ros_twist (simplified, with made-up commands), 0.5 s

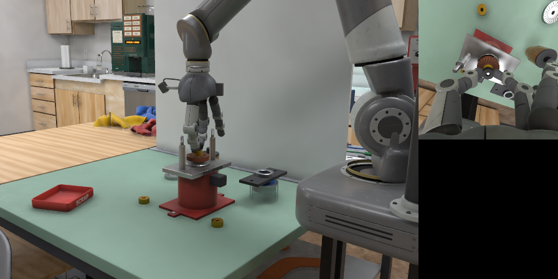R 503 49 171, -1 0 -100, 42 -91 0, 18, tips 0 -22 175, 30 117 164, 0 19 178, -30 116 164. Camera -218 831 415, 64 -73 -22, -75 -66 1

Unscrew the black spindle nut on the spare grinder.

twist: {linear: {x: 0.000, y: -0.001, z: 0.000}, angular: {x: 0.00, y: -0.02, z: 1.84}}
gripper: {position: 0.003}
thumb: {thumb_x: 0.000, thumb_y: -0.002, thumb_z: 0.003}
index: {index_x: 0.000, index_y: -0.017, index_z: 0.012}
middle: {middle_x: 0.000, middle_y: 0.008, middle_z: 0.004}
ring: {ring_x: 0.000, ring_y: -0.024, ring_z: 0.015}
